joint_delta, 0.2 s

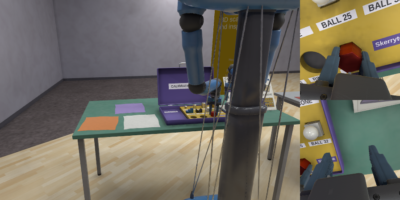R joints 4 3 103 0 -107 -4, 451 -240 137, 0 0 -100, 0 -100 0, 64. L joints -44 12 78 0 -89 15, 387 -82 51, 0 0 -100, -49 -87 0, 36. Torso joints 801. Base. Camera -1000 565 594, 95 -12 -29, -13 -99 -1

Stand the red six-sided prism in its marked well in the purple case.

L500501491500509500490
